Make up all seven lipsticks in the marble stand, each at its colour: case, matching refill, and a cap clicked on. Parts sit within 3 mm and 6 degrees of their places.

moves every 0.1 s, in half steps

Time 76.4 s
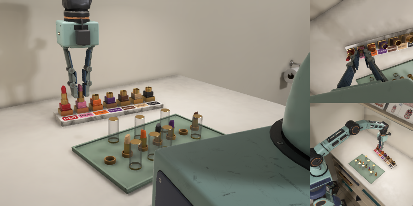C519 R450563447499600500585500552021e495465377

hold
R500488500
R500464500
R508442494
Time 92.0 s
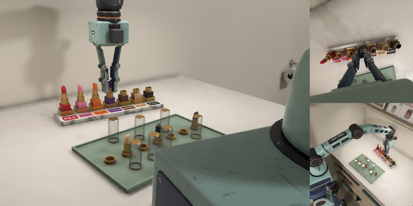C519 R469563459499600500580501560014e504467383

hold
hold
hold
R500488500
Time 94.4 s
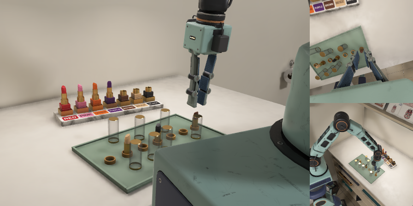C519 R528560428495600507580500560021e537425364

R500500498
hold
R500500500
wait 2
R500510500
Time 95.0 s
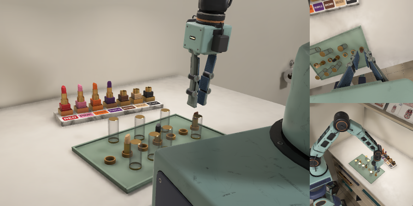C519 R528560428495600507580500560021e536425364

R500524500
R500542500
R500550500
R500546500
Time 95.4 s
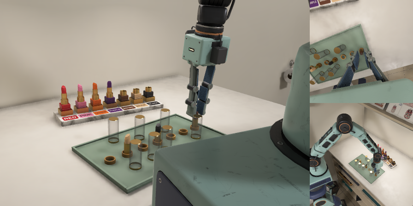C519 R528566428495600507580500560021e536429369

R500532500
R500516500
R500506500
R500502500
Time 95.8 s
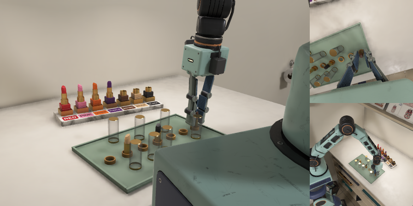C519 R528572428495600507580500560021e536432371

R500500500500500500491
hold
hold
hold
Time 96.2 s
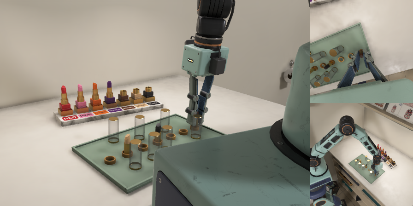C519 R528573428495600507580500560014e536432371

hold
hold
R496480502e492490488
R486458510e485482480
R461452529e476488487
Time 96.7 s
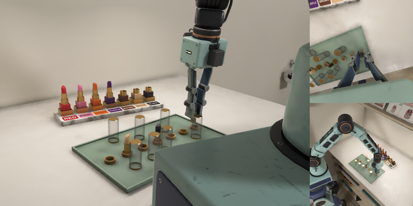C519 R526567429495600507580500560014e535430369

R439460548e466504499
R426470556e458516507
R424476556
R422478558
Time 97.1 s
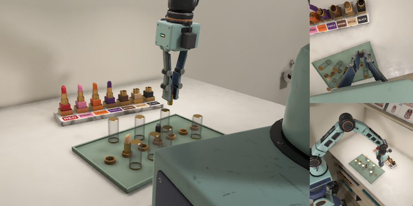C519 R510560441495600507580500560014e526433370

R422482560
R422486560
R422488560
R422490558
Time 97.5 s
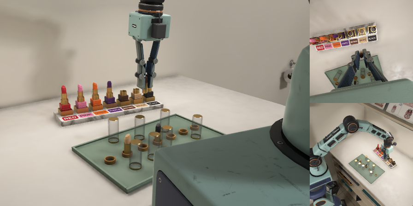C519 R492557454495600506580500560014e518442376

R424494558502500502500
R435500550
R449504540
R469506525
